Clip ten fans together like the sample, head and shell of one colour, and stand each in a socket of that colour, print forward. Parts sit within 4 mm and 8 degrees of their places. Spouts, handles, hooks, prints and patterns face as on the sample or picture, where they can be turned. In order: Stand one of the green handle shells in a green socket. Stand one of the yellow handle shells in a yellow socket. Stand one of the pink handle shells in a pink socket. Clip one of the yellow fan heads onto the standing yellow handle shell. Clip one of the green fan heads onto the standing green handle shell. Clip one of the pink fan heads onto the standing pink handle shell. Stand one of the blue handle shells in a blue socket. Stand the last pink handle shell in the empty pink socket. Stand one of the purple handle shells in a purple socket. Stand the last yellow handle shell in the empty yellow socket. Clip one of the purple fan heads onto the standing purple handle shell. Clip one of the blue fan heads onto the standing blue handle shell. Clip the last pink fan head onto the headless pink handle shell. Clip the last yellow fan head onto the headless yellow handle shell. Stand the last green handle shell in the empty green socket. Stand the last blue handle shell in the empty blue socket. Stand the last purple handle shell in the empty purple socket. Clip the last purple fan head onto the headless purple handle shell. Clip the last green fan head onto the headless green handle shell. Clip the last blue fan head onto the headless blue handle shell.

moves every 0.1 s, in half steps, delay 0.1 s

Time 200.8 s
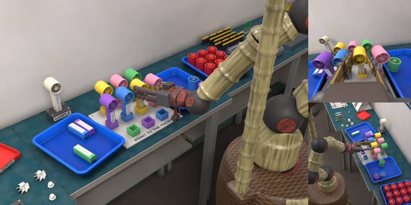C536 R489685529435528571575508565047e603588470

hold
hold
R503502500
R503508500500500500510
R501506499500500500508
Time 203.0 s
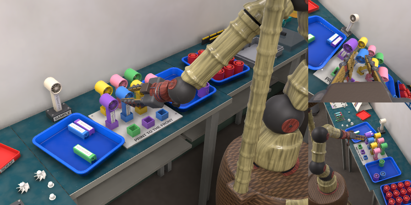C536 R477678506442551563522435573035e594571470

R451500447531446432500
R452498449530444437500
R455498452527442439500
R458498452524438442500
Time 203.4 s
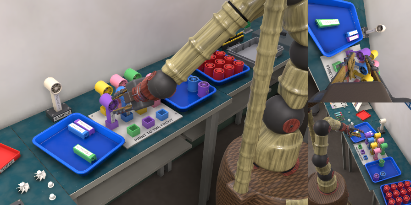C536 R466678495448565555462424553035e583566468

R456498450524438445500
R455500449523436446500
R455502449521432448500
R452506449520428449500
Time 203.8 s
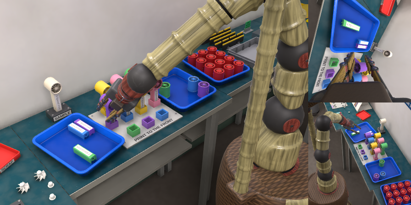C536 R456679484455576546419443515035e573565466

R451514445519426451500
R451532445516422453500
R455550449514420455500
R468566464513426462500
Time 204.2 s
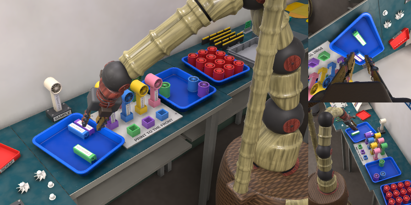C536 R446683473463586535410477463035e560568464

R485574479509436469500
R497564491503454480500
R503544497501474490500
R503520500
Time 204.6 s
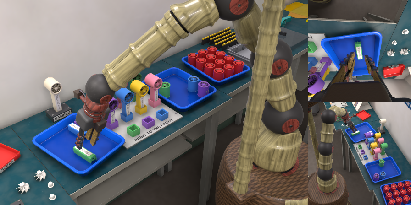C536 R441698468471592526432499426035e548574463

R504506499500496500500
hold
R503498500
hold
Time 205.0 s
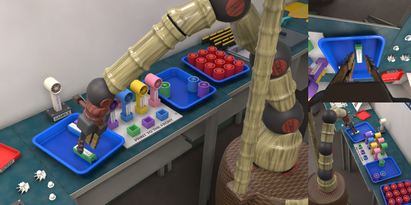C536 R441701468471593524436500423035e547575463

hold
hold
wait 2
R503504500501500499500
R503512500
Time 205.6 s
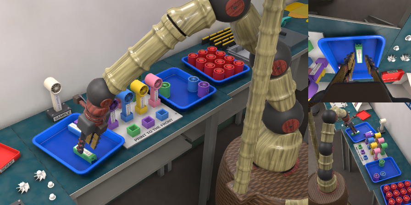C536 R441701468471593524436500423035e546575463

R503524500
R503528500
R503526500
R503518500500500500500
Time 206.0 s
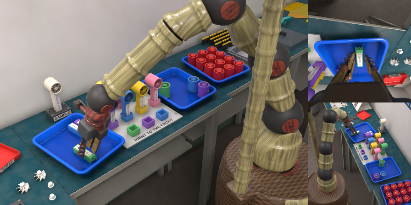C536 R441707468472593525436501423035e544577462

R503508500
R504502499
hold
R501496499500500500486
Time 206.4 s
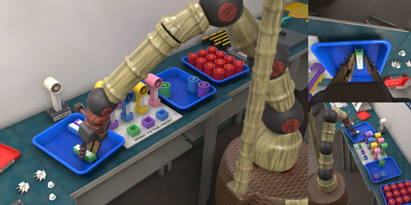C536 R441709468472593525436501423035e542578462

hold
R503496500
hold
hold
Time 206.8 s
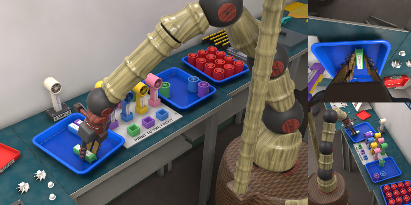C536 R441709468472593525436501423028e542578462

hold
hold
R501496499500500500495
hold
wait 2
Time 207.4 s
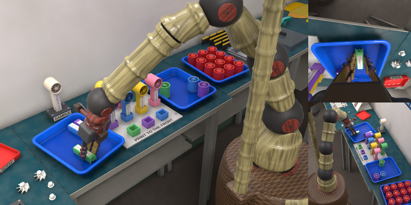C536 R441709468472593525436501423025e542578462

hold
hold
hold
R503476500
R507454501499508504500
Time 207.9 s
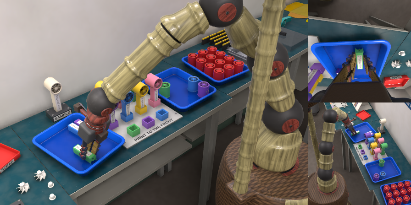C536 R441709468472593525436501423025e542578462

R517438509494534517500
R530440519491562528500
R537452523488576537500
R538466524487580541500
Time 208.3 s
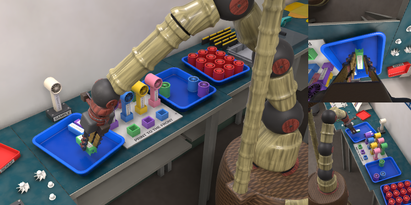C536 R444699470468591528421491439025e550573463

R538478524484578544500
R537482523483576545500
R535484521481572547500
R535486521480572548500
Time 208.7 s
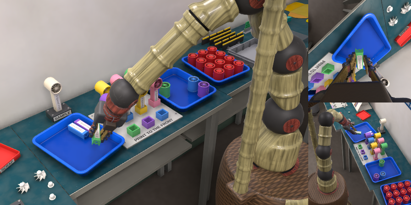C536 R452693476459582540410456497025e562570463

R535488521477570551500
R535490521477568554500
R535490521474566556500
R535490521473564561500
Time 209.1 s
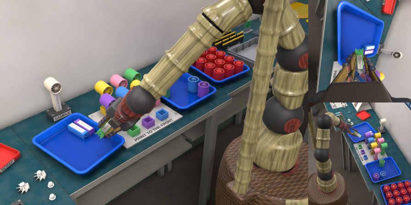C536 R458692480453574548436434539025e567570463

R535490521471562562500
R537490523469562565500
R537490523467558566500
R539490523467554569500
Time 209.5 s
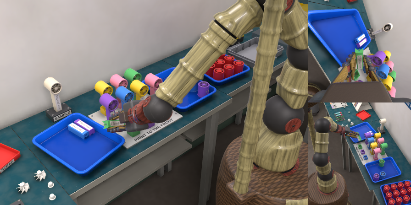C536 R465690485447562557493429570025e574573464

R541490524466552571500
R545492526464550572500
R549492530464546572500
R552494533466540571500
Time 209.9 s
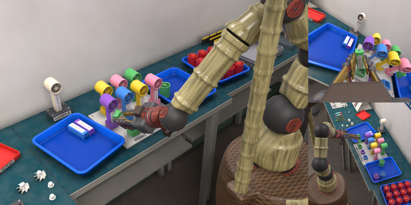C536 R473689490442549565550459576025e582578465

R544498527474530556500
R530506516484518535500
R514508506493508516500e503514500
Re501508499
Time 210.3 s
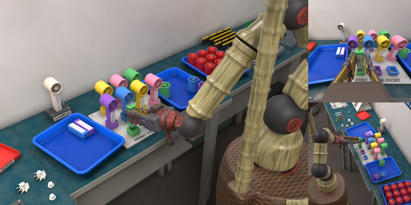C536 R481689495439538570575498567025e588583467

hold
hold
hold
R503498500
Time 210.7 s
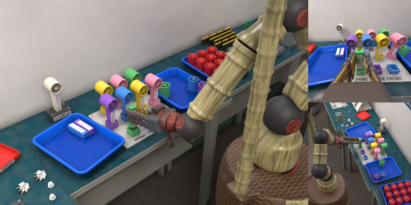C536 R482690496439537570575500566025e589584467

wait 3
R503504500
R504512501500502497500
R503518500
R501520499
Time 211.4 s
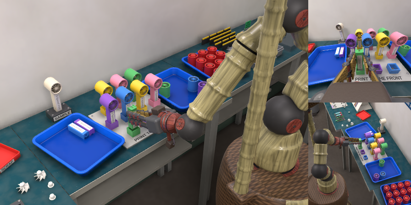C536 R482692496440538570576499565025e587585466

R503524497
R503528500
R503522500
R503512500
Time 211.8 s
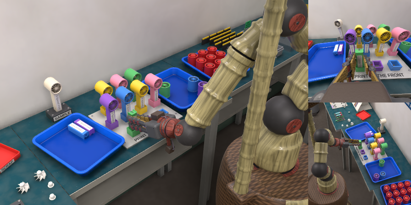C536 R482697496440538571576499565025e584587465

R504504499
hold
hold
R501500499499500499510
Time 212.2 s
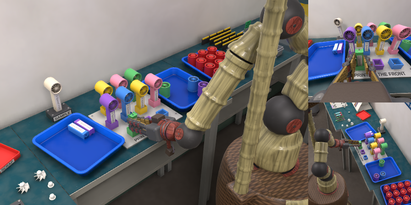C536 R482699496440537571576499565025e582588465

hold
hold
hold
hold
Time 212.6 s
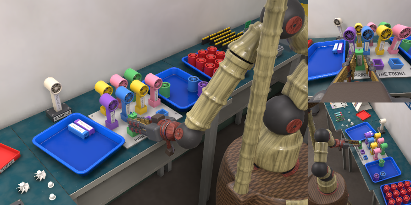C536 R482700496440538570576499565027e582588465

hold
hold
R503496500
hold
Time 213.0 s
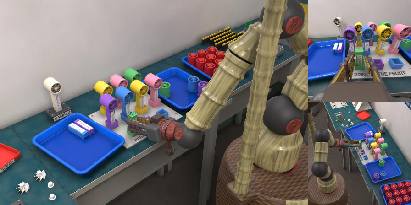C536 R482700496440538570576499565035e582588465

hold
R513480487501500499500
R523458477503498494500
R523430475510488479500
R518414482520480461495
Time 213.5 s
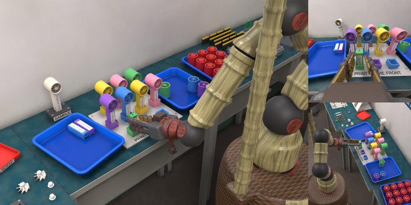C536 R484695493440539570575496566035e586586465

R509404489527472448500
R499408496529468441500
R475420503530462437500
R452438508531458435500
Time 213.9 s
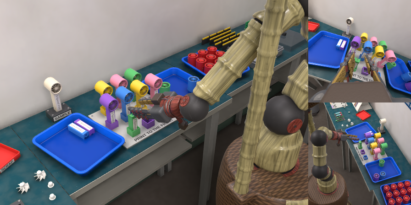C536 R485676491442549566551458576031e599575470

R432462511533452434500
R424482514534448432500
R424496514533444434500
R426502514531442438500
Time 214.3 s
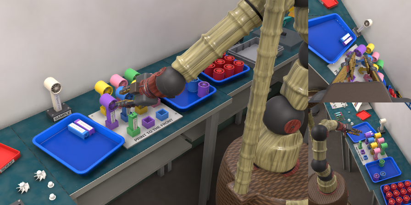C536 R468671494448563558488428569030e590568469

R431506512529440441500
R432508511527438442500
R432510511526436446500
R433510510523434449500
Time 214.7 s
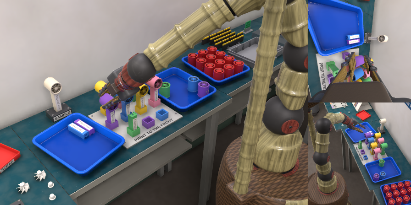C536 R455673496454573550440432543030e579567468

R435510511523434452500
R435510511520434455500
R433516510520434458500
R432520511519430459500
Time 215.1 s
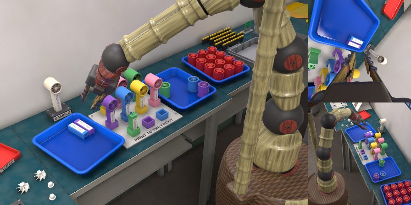C536 R439677499460583539409459493030e560570471

R432532511517428458500
R432550511516422459500
R442568510514422463500
R465580507510432470500
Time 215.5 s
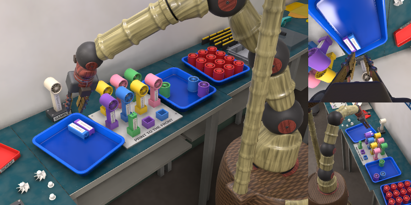C536 R426685501467589530416486448030e546575473

R486576503507448479500
R499556499506466489500
R503530497503482494500
R504510499
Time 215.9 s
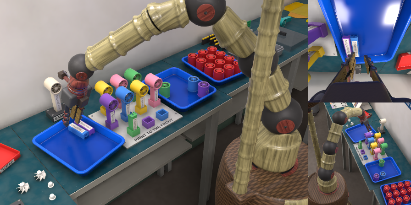C536 R422700501470592524436500423030e535583476

hold
hold
hold
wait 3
R503504497
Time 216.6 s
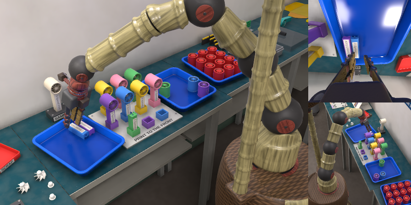C536 R422701501471593524437500422030e534584477

R503512497500502500500
R503516497
R500512497
R494506491500500500500
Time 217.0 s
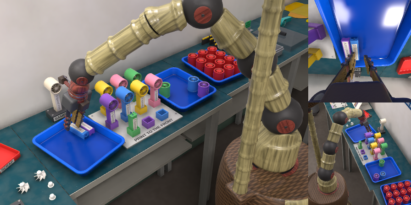C536 R422704501471593524436500423030e533585476

R489504483
R483502477
R485502476
R490502484
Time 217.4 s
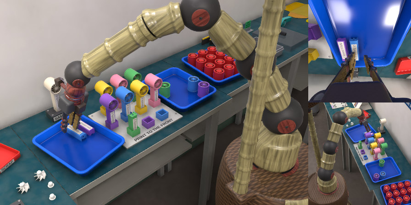C536 R419704497472593524436501423030e530587475

R499498493
R503490497
R506482497
R518478496
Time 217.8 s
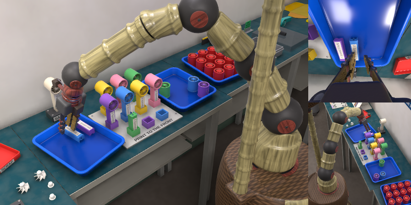C536 R418703496472593524436501423030e531586474

R534482492
R542488489
R540492489
R524494493
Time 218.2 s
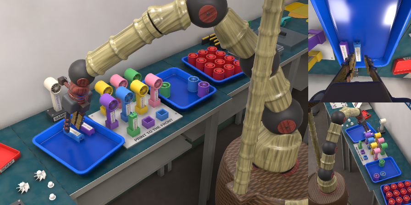C536 R425701495471593524436500423030e535583474

R511496497
hold
hold
hold
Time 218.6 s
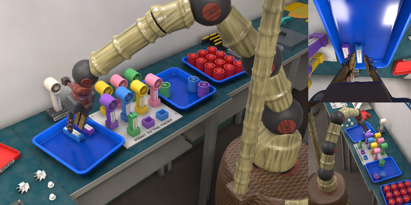C536 R427701494471593524436500423030e537582473

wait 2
R501504501
R503512503500498500500
R503524503
R503528500
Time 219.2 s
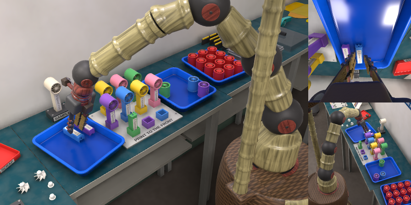C536 R427702495472593524437500423030e537582474

R503528500
R503520500
R503508500
R503500497
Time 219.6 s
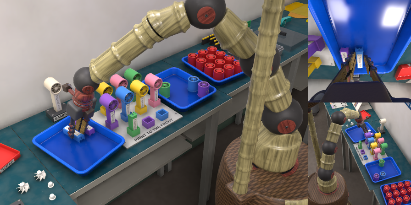C536 R427708495472593524437500422030e534584474

hold
R501496499500500500491
R503496500
hold
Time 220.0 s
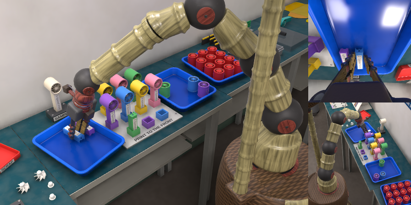C536 R427709495471593524437500422030e534584474

hold
hold
hold
hold
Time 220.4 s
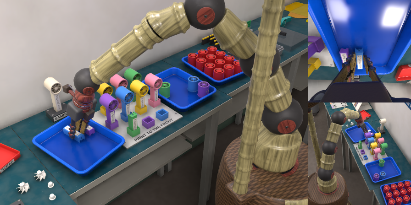C536 R427709495472593524437500422025e534584474

hold
R501496499500500500495
hold
hold
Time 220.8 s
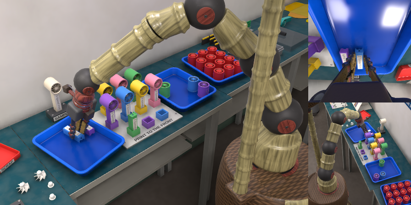C536 R427709495472593524437500422025e534584474

R503496500
hold
R503492500
R503472500
R503448500500506503500
R504416499499522510500
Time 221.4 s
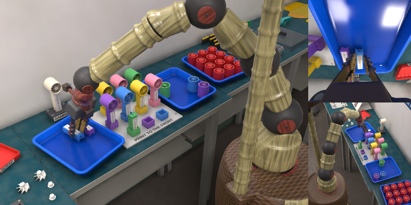C536 R427706495472593524437500423025e535584474

R508396500496540518500
R518380504493556527500
R537382512490568532500
R559396517486576540500e582452492
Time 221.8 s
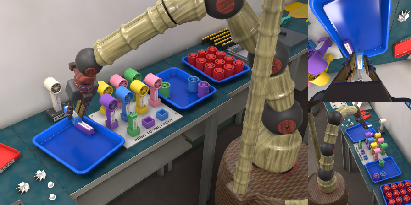C536 R429685496466589530417487446025e545576472

R580418522483578542500e591452495
R592446525481576544500
R596468526481574547500
R593480526480572548500
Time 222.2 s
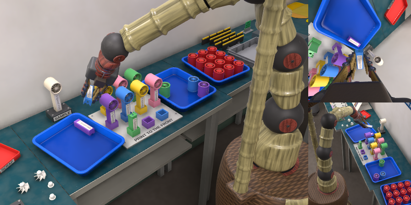C536 R445670501459582540410455498025e566566471

R592482525477568551500
R590484526476566552500
R593484526474566554500
R592484525474564556500
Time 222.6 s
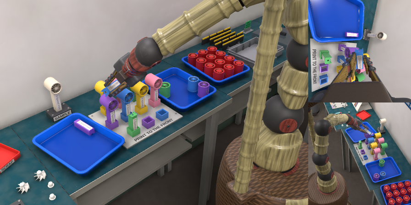C536 R466667507451571550449430549025e591564471

R592484525471562559500
R592486525471556559500
R590484526471552559500
R588488526471548556500
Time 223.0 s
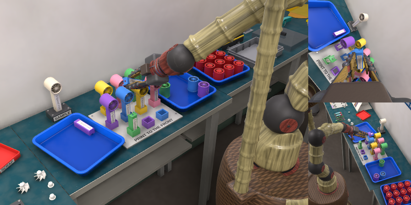C536 R482664511445561558498430572025e607566470

R585494523473544555500
R583510522473540555500
R580526522473538555500
R568554517473536555500
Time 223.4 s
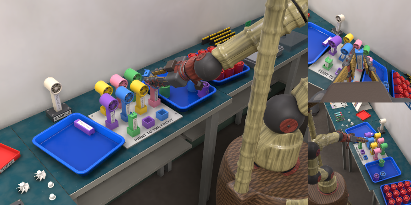C536 R500665517441550564545454577025e627574470

R552578513473532552500
R530590507476526549500
R514586503479522541500
R504570499486514528500e467538504
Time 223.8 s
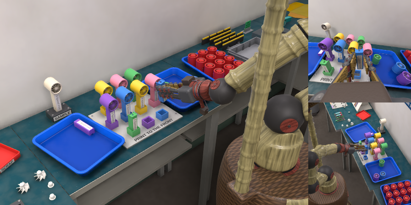C536 R509683519439539569573492568025e633592470

R501548499490508516500
R503524500
R503504500
hold
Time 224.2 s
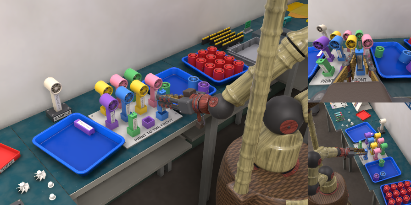C536 R509690519439538570576500566025e629595470

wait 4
R503504500
R504512499
R504518499
R503520500
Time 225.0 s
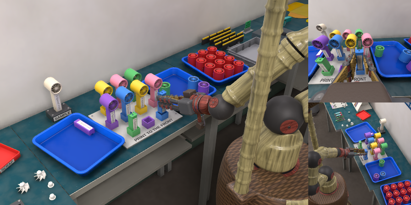C536 R509692519439538570575500566025e628595470

R500524500
R501526499
R501522499
R503514500
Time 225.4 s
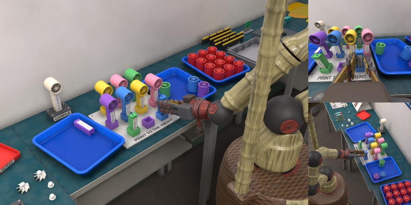C536 R509697519440538570576500565025e625597470

hold
hold
R503498500499500499510
hold
